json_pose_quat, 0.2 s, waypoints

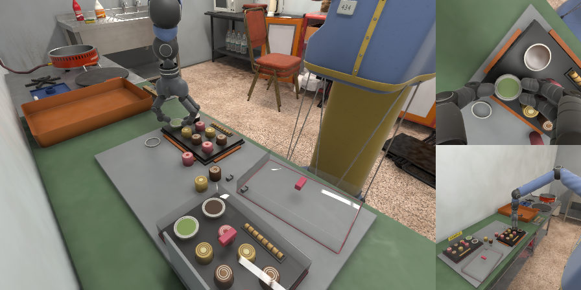R 746 -259 52, 0 0 -100, -68 73 0, 44, tips 0 -36 158, 15 31 159, -15 31 159. Camera 1048 424 490, -46 -66 -60, -81 59 -2
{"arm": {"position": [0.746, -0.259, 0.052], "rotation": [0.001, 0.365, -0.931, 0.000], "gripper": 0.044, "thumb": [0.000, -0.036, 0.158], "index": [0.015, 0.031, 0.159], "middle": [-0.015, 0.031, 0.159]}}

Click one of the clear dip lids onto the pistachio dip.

{"arm": {"position": [0.745, -0.260, 0.042], "rotation": [0.001, 0.365, -0.931, -0.001], "gripper": 0.029, "thumb": [0.000, -0.033, 0.158], "index": [0.015, 0.029, 0.159], "middle": [-0.015, 0.029, 0.159]}}
